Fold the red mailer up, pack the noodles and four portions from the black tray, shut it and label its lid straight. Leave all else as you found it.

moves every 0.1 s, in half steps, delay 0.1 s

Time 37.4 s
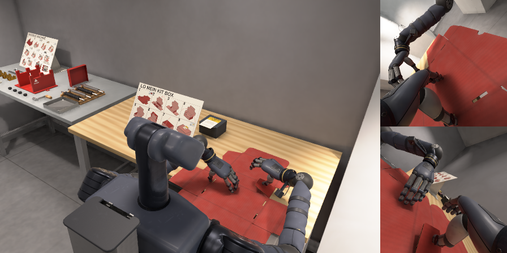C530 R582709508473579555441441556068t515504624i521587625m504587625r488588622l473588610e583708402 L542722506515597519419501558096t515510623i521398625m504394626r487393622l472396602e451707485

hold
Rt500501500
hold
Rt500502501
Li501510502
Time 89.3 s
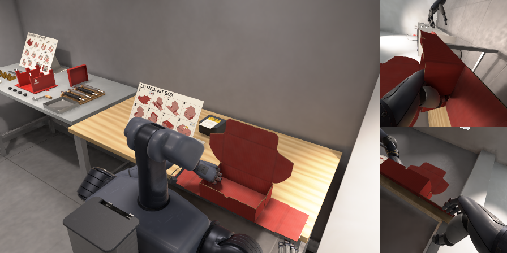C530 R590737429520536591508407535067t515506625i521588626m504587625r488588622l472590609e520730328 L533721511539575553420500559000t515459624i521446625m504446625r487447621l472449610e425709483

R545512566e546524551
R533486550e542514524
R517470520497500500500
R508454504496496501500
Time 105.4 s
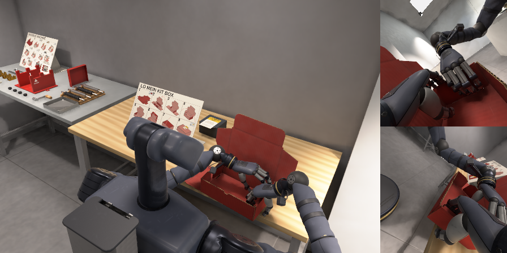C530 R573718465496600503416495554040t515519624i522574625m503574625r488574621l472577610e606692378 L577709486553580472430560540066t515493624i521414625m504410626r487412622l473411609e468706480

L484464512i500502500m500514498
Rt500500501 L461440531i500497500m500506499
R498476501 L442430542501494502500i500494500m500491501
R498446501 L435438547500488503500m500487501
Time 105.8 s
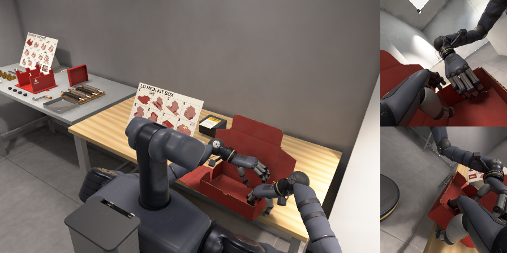C530 R574718465495600503416494554040t515519624i521574626m503574625r488575621l473577610e606692378 L573701489550582472429557541056t515493625i521418625m504426624r487412622l473411609e467703484

R497424507 L432458546500478503500m500489501
R494416516502502496500e509460533 L433476543500470503500i500498500
R486438545506506491500e501466549 L433490541500466503500e419508511
R476474576511508485500 L434492542500466503500
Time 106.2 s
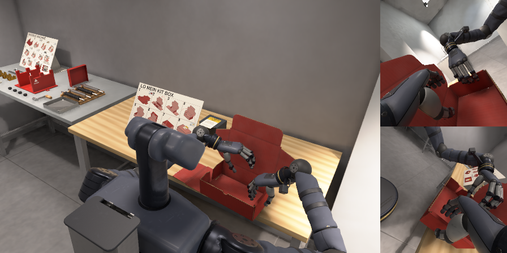C530 R573703467497600504416495555040t515519625i521574626m503574625r488575621l473577610e608686383 L559691499552583481422555529065t515493625i521413625m504413625r487412622l473411609e453702489

R474510588513510483500 L436494541500466503500
R475534582513510483500 L436496541500466503500
R484564553509506489500 L438494540501466504500
R494586522 L438492540501464504500
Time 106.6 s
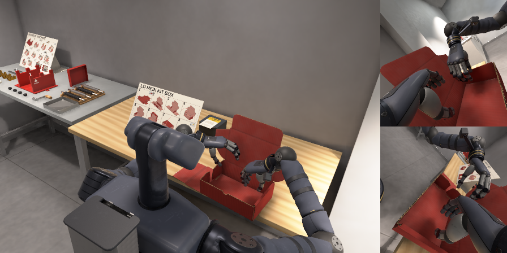C530 R569703484508599512420500560040t515519625i521574626m503574625r488575621l473577610e604684396 L545690508554584494416554508066t515493625i521413625m504413625r487412622l473411609e437703489

R502586503 L440494540500464503500
R502566499 L442496542500466503500
R500544500 L449502546501466504500
R500532500 L459508552501466502500
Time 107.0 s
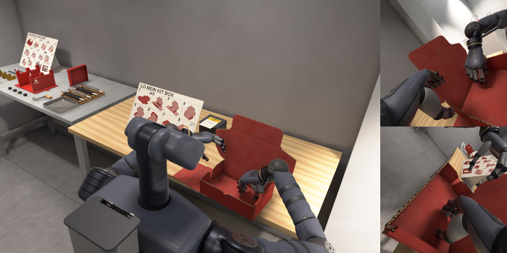C530 R568719487510599513420500561040t515519625i521574626m503574625r488575621l473577610e601692394 L531689518551586508416552485066t515493625i521413625m504413625r487412622l473411609e424703488

R502522499i500501500 L476518559501466502500
R503522498i500503500 L493532569500464503500
L508540576498464501500
Ri500503501 L512542578500464500500
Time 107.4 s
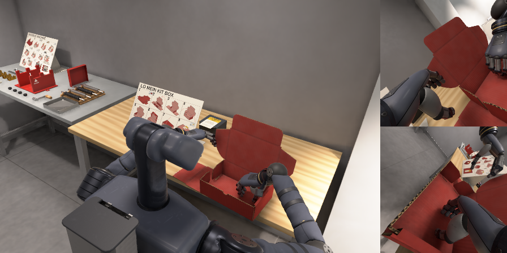C530 R567721487510598515420499561039t515519625i521572625m503574625r488575621l473577610e600693394 L525692531546586521422551463066t515493625i521413625m504413625r487412622l473411609e421704486

Ri500503501 L513544579501464502500
Ri500504501 L514544578501466502500
Rt501500499 L513538569500470500500
Ri501505501 L511530556500474500500
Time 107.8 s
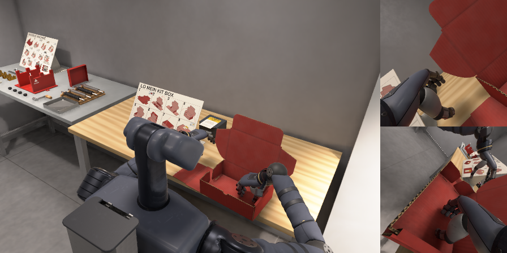C530 R567721487510598515420499561039t514519625i521572625m503574625r488575621l473577610e600693394 L526701548539586532434550444066t515493625i521413625m504413625r487412622l473411609e429708485

L509520536501484502500
Ri501506502 L506510515
L502504506500498500500
Rt501501501
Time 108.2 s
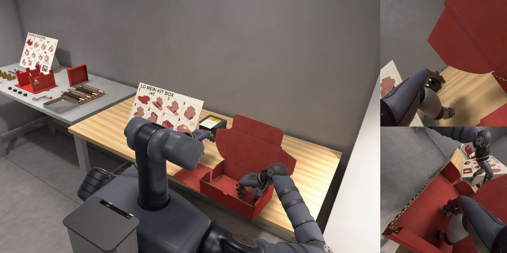C530 R568721487510598515420498560039t515519624i521572625m503574625r488575621l473577610e600693393 L528705556534586537441550437066t515493625i521413625m504413625r487412622l473411609e435709485

Rt500500501i501507502
R503516498 L504518505
R502508499i501508501 L507540510
R503506500 L508546511500502500500
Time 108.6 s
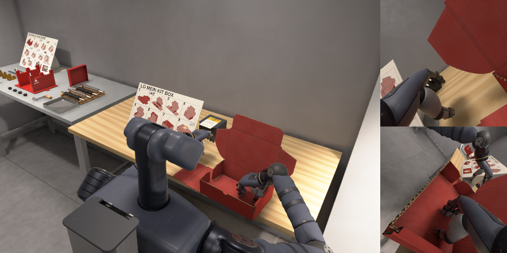C530 R568721487510598515420498561039t515519624i521573626m503574625r488575621l473577610e601693393 L528706556534586537442550436066t515493625i521413625m504413625r487412622l473411609e435710484

R500506500 L505536506
L500526500
L499524498
L500524500
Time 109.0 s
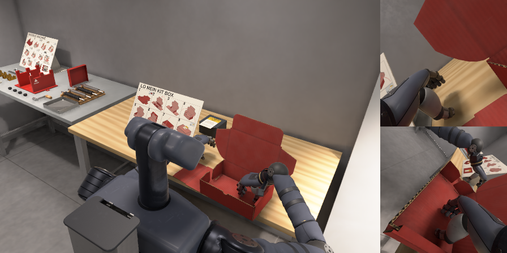C530 R568721487510598514420499561041t515519625i521575626m503574625r488575621l473577610e601693393 L529714558535586537441550437066t515493625i521413625m504413625r487412622l473411609e435712482

R498506501 L500524500
L493518493
L483514483
Ri500505500 L477512475t500506500
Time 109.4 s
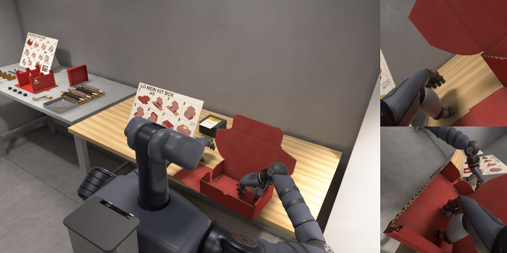C530 R568721487510598514420500561041t515519625i521575626m503574625r488575621l473577610e601693394 L528717557535586537441551437061t515489624i521413625m504413625r487412622l473411609e434714481

L476510470t499508500
Ri500504500 L476508470t499510500
L477508472t500512500
L483508480t500513499
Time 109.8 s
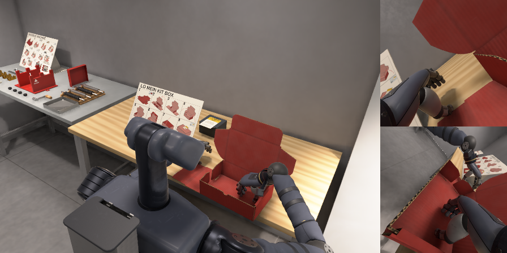C530 R568721487510598514420500561042t515519625i521577626m503574625r488575621l473577610e601693394 L523718551535586537442551437059t515487624i521413625m504413625r487412622l473411609e429716477

Ri500501500 Lt501514499
R501512502i499500500 L502494503t501514499
R501520502i500499500 L508472511t501514499
R503522500 L508468511t501511499
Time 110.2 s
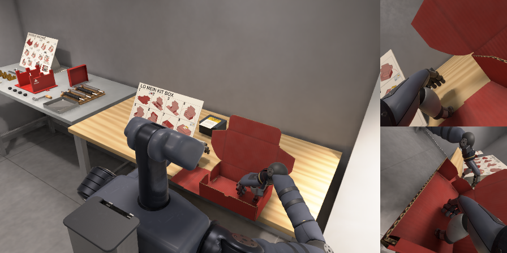C530 R568721487510598514420499560042t515519625i521577625m503574625r488575621l473577610e600693394 L522717549535586537441551437065t514493624i521413625m504413625r487412622l473411609e427716476

Ri500499501 Lt500499500
Rt500501500 Lt500493501
L502502503t500492501
Rt500502499i500499500
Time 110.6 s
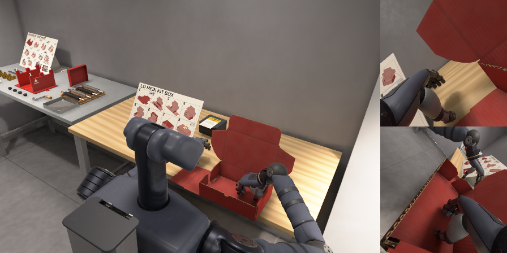C530 R567721487510598515420499560042t515518625i521576625m503574625r488575621l473577610e600693394 L522713550535586537441551437072t515499624i521412625m504413625r487412622l473411609e428715479

hold
L504502505t500499500
L505504506
Rt501506500i500498500m501499500
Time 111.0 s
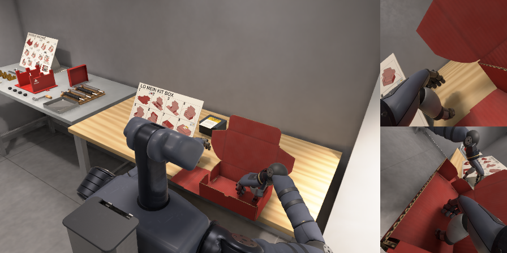C530 R567721487509598515420498560041t515519624i521575625m503574625r488575621l473577610e600693393 L522712550535586537441551437067t515494624i521412625m504413625r487412622l473411609e428715479

Rt501512498i500494499m501497499
Rt502517497i500491499m500496499
Rt501513497i500492499
R508520497t499490502i500500501m500503501 Le506506495
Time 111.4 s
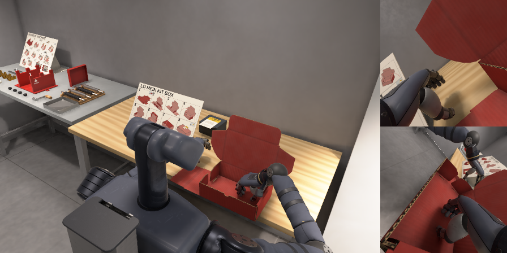C530 R567721487509598515420498560029t516529622i521574624m504571624r488575621l473577610e600693394 L523713550535586537441551437066t515494624i521412625m504413625r487412622l473411609e429715479

Rt499486503 Le526522481
Le544534468
Rt500493501i500500501 Le552534463
Rt500494501 Le556530462
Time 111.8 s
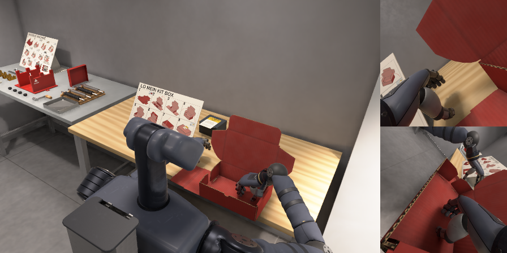C530 R567721487509598515420498560036t515524624i521575625m504574625r488575621l473577610e600693393 L523713550535586537441551437066t515494624i521412625m504413625r487412622l473411609e434719475

Rt501494501 Le561528461
Rt501495501 Le559522462
Rt501495501i501500501 Le540512476
Rt501495501
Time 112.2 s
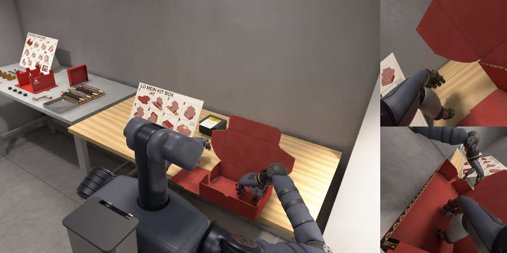C530 R567721487509598515420498560039t514521624i521575625m504574625r488575621l473577610e600693393 L523713550535586537441551437066t515494624i521412625m504413625r487412622l473411609e446724467

Rt501494500
Rt501495500
hold
Ri500499500 L500502497500502500500
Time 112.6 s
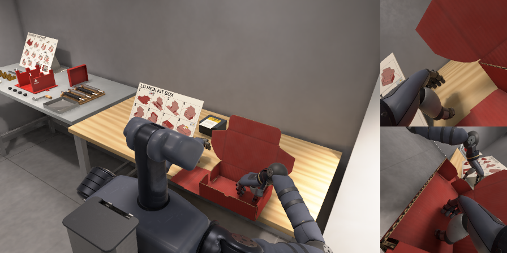C530 R567721487509598515420498560043t515517625i521575626m504574625r488575621l473577610e600693393 L523713550535586537441551437066t515494624i521412625m504413625r487412622l473411609e448725466

Rt501500500 L484500474504510495500
L467500447506518488500
Rt500501500 L454498429508524484500
L448498421510530483500
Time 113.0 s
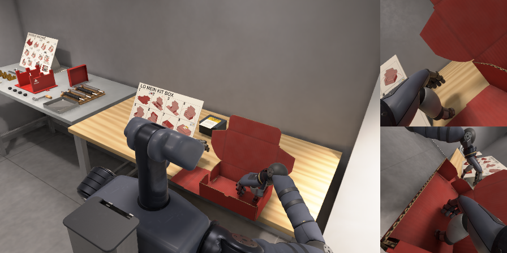C530 R567721487509598515420498560043t515516624i521575625m504574625r488575621l473577610e600693393 L519712544541584536439555442066t515494624i521412625m504413625r487412622l473411609e441728463

L449498419509532481500e394510448
Rt501502500 L448496417509532481500e394502446
Rt501503500 L448496417510530480500
L449498419509530481500
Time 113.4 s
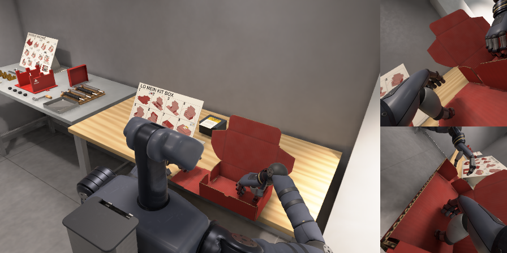C530 R567721487509598515420498560043t515517624i521575625m504574625r488575621l473577610e600693393 L508711526559574532437567461066t515494624i521412625m504413625r487412622l473411609e419730451

Rt501503500i500498500 L449500419509532481500e414482442
Rt501504500 L449504419510530480500e442492426
Ri500497500 L447520430512514479500e477508393
Rt501505500 L447542444511496477500e512518363
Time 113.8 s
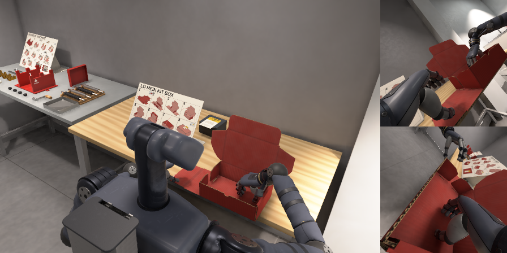C530 R567721487509598515420498560043t515517624i521575625m504574625r488575621l473577610e600693393 L497710507575563523440578481066t515494624i521412625m504413625r487412622l473411609e401727437

L454556464508480480500
Rt501505500 L463564480506472484500e546512376
Ri500496501 L472562488504472485500e542502401
L477554492503474488500e538498423
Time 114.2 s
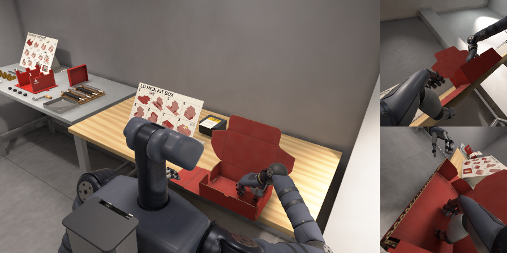C530 R567721487510598515420499560042t515518625i521576625m504574625r488575621l473577610e600693393 L487720499580549536455587481066t515494624i521412625m504413625r487412622l473411609e406731409

Ri500495500 L486532498503484493500e524498455
L496512501e508500487
hold
hold
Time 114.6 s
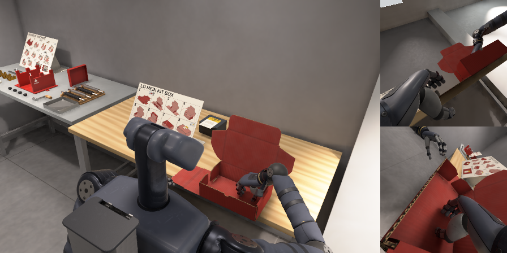C530 R567721487509598515420498560038t515522625i521574626m504574625r488575621l473577610e600693393 L484726498578543546463590478066t515494624i521412625m504413625r487412622l473411609e412730398

Rt500500499 L504528505502496496500e511502495
L504556509506490491500e523504491
Rt500499499 L506574518506486488500e544512496
Rt500498500 L511574529507486490500e563520509
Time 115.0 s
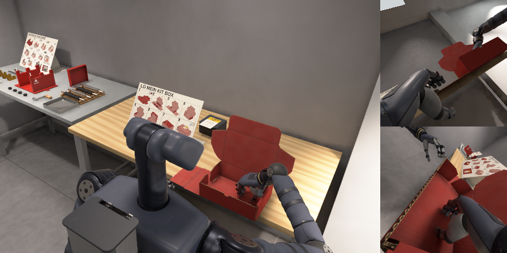C530 R567721487509598515420498560038t515522624i521574626m504574625r488575621l473577610e600693393 L484732499577539550467592479066t515494624i521412625m504413625r487412622l473411609e414731398

L528548549505490494500e556524536
L541512564
L532486548498500501500
Ri501497499 L512470521
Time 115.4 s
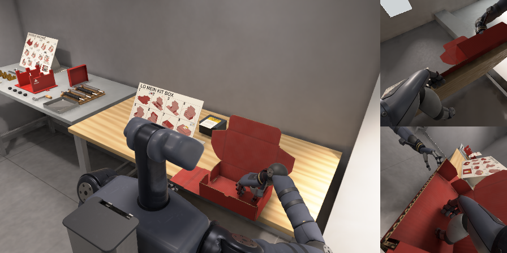C530 R567721487509598516420498560039t515520624i521574626m504574625r488575621l473577610e600693393 L489741508576533557474595481066t515494624i521412625m504413625r487412622l473411609e425735405

Rt499499501 L500454507496504505500e475498510
L497444510496508508500e453494524
L498438511493514510500
Ri500496500 L503434510492520513500
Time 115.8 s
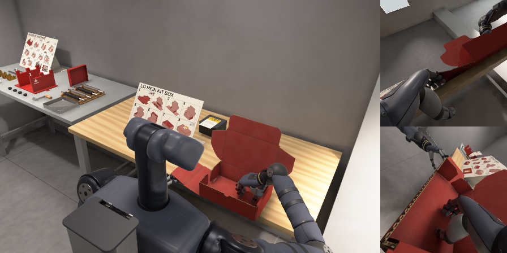C530 R567721487510598515420498561039t516521624i521575625m504574625r488575621l473577610e600693394 L490732512576536554470593479066t515494624i521412625m504413625r487412622l473411609e420735409

Rt499497500 L507432507492526516500
L511436505493530517500
L514442499494530519500
Rt499497501 L518446497496532518500e430436605
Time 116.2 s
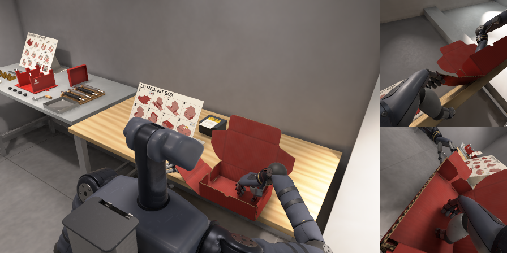C530 R567721487510598515421499561039t515520624i521574625m504574625r488575621l473577610e600693394 L491718512580548537456588481066t515494624i521413625m504413625r487412622l473411609e399728427

L524450495498534518500i499499500e453438603
L528454495500532517500e477446595
Ri501497501 L533460494502532516500e496456587
Rt499496500 L536466491503534515500e511464581
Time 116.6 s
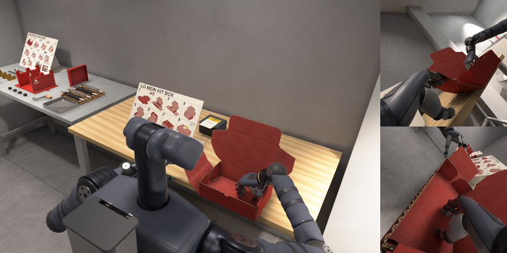C530 R567721487510598515421499561039t515520625i521574625m504574625r488575621l473577610e600693394 L495708510579559517441581492066t515494624i521413625m504413625r487412622l473411609e388715449

L539470489505534514500e525472576
L542474490505534511500i501498500e537480572
Rt500501500i500498500 L548480488507536510500
Rt500502500 L554486483507536507500
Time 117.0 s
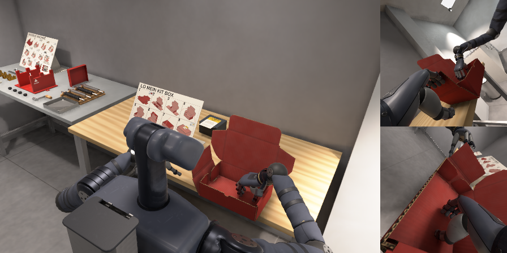C530 R567721487509598516420498561042t514517625i521574626m504574625r488575621l473577610e600693393 L503701507574567499434574511066t515494624i520413625m504413625r487412622l473411609e393709466

Rt501503500 L559492480508534504500
L559498480508532501500
Rt501503500 L552506483507526500500i501499500
L543512484504518499500
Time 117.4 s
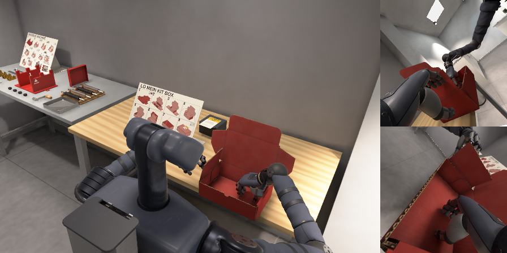C530 R567721487509598515420498561042t514517625i521574626m504574625r488575621l473577610e600693393 L514699502570570485437570533066t515494624i521413625m504413625r487412622l473411609e407709477

Rt501504499 L537518483505510504500i501497500
L534524483507504510500i501496500
L528532485512500516500
Rt500499500i500498500 L523534488514498519500
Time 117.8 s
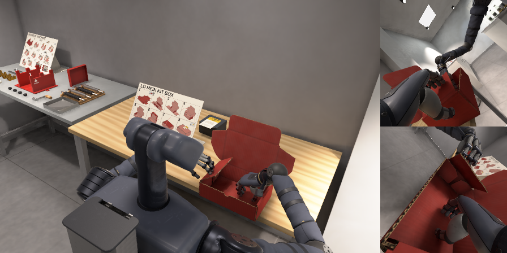C530 R567721487509598515420498560039t515520624i521574626m504574625r488575621l473577610e600693393 L522702498566573482438567541066t515494624i521413625m504413625r487412622l473411609e415710480

L514522495508498514500
L507510500
L504504502501500502500
Rt500498501i500498500 Li500501500
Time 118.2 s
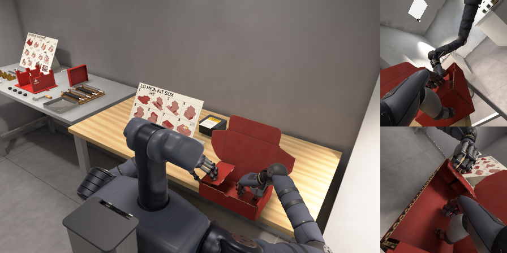C530 R567721487509598516420498560039t515521624i521574625m504574625r488575621l473577610e600694393 L524707497559579486432558545067t515494624i522411625m504413625r487412622l473411609e416708482

hold
L504504502501500504500t500496500i499504500m500504500r500504500l500502500
Rt500497501 L509506499504504516500t500495500i499506500m500505500r500505500l500503500
L515508497505506528500t500495500m500505500l499502500
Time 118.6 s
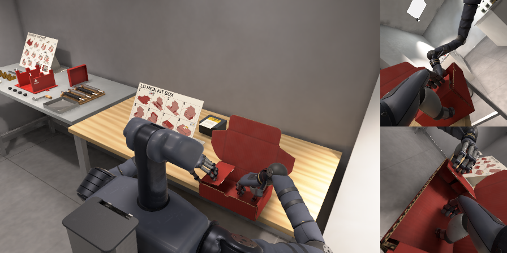C530 R567721487510598515420498560038t515521624i521574625m504574625r488575621l473577610e600693394 L524707497557581487431556546064t515492624i521412625m504414625r488414622l473414610e416708482

L514510499507504530500t500495500i500500501m500499500r500505500l499498499
Rt500496500 L510514500508504529500t500496500i500498500r500505500l499497498
Ri501498500 L506516501509504526500t500496500r500505500l499496498
Rt500495500 L504518502509502526500t500496500i500499500r500505500l499492498
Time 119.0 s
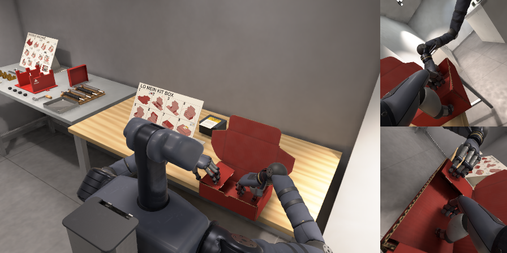C530 R567721487510598515420499560039t515521625i521574625m504574625r488575621l473577610e600693394 L525709496539592490423538551058t515487624i520414625m504414625r488420622l474418611e421702488

Ri501499500 L504520502508502524500t500496500r500505500
L504522502508502524500t500496500r500501500
L502524503508500524500t499497500r500499500
L502522503508500524500t499497500i500499500
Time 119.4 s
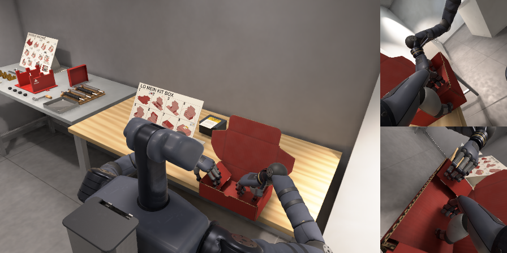C530 R567721487510598515420498561040t515520624i521574625m504574625r488575621l473577610e600693394 L525713496522597495418521554054t516482624i521413626m504414625r487423622l472410609e426698492

L502520503508502524500t500497500
Rt500496500 L502518506508500524500t500497500e522478514
L501516504505500521500t500497500i500499500
Rt501495501 L499512506502500516500r500501500
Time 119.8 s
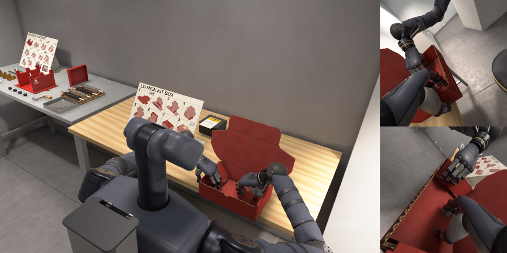C530 R567721487510598515420498561040t515519624i521574625m504574625r488575621l473577610e600693394 L524716497505600501416504555051t515479624i521412626m504414625r487421622l472410609e431694495

L499510506502500513500t500498500
Rt501497501 L499508506505500511500t500498500i500499500
Ri500498501 L500508503505500511500t500498500r500501500
L500508503505500511500t500498500i500499500r500501500
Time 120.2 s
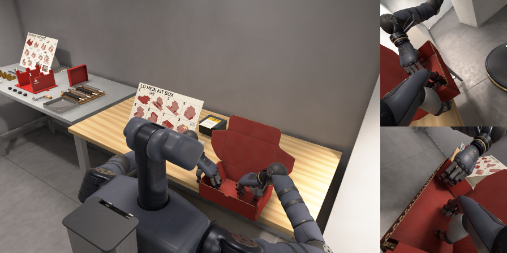C530 R567721487510598515420499561041t515519625i521575625m504574625r488575621l473577610e600693394 L523718498496600504417495555049t515476624i521411626m504414625r487421621l472410609e434692496

Rt501497500 Lt500498500i500499500r500501500
Rt501498500 Lt500498500r500500501
L501502504501500502500t500498500i500499500r500500501
Rt501499500 Lt500498500i500499500
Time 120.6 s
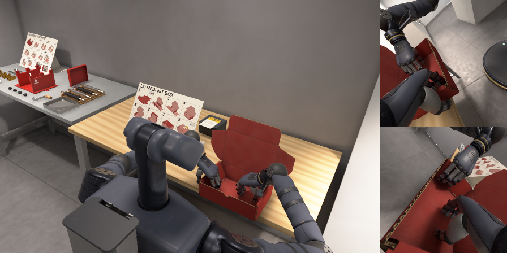C530 R567721487509598515420498560042t515517625i521574626m504574625r488575621l473577610e600693393 L523718498493600506417491555047t515474624i521410626m504414625r487420622l472410609e435691496

Rt501500500 L501504502t500498500i500499500r500501500
L501504502497498500500t500498500i500498500
L498502504490500490500
Rt501501500 L495500506485500479500t499498500
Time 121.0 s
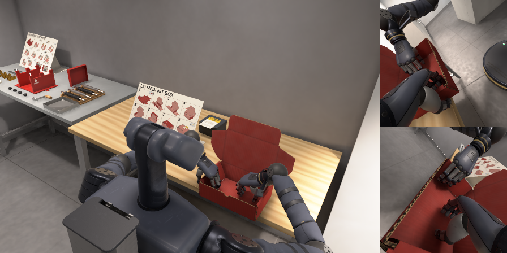C530 R567721487509598516420498560042t515518625i521574626m504574625r488575621l473577610e600693393 L523718498493600505417492555045t516471624i521408626m504414625r487419622l472410609e435691496

L493500507483500473500i500498500r500501500
L496498508483500473500t500498500r500501499
Rt501501500i501499500 L497498507481500474500t500498500r500501499
Rt501502500 L496500508481500474500t500498500i500498500r500501499
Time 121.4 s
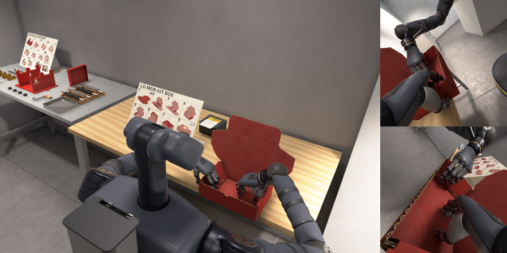C530 R567721487509598516420498560042t515518624i521574626m504574625r488575621l473577610e600693393 L522718498513599493418515555044t515469624i521406626m504414625r487417622l472410609e428696493

L496500508482498476500r500501500
L495500506484498477500r500501500
Rt501502500i500498500 L496500505489500481500t500499500i500499500r500501500
L499500506491500487500t500503500i500499500r500498500
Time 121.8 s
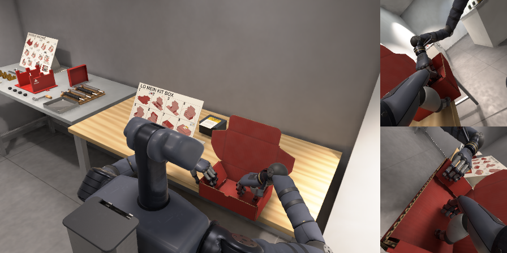C530 R567721487509598515420498561042t515518624i521575626m504574625r488575621l473577610e600693393 L522717499531593481422536551044t515468624i521404626m504413625r487415622l472410609e423701489

L501502504495500494500t501488496i500507501m500505500
L501502502500500500500t503473488i500517501m500510499r501501500l500501500
Rt501503500i500497500 L504504499507500513500t505463480i500524500m500514498r501506500l500502501
L509502496514500522500t505468483
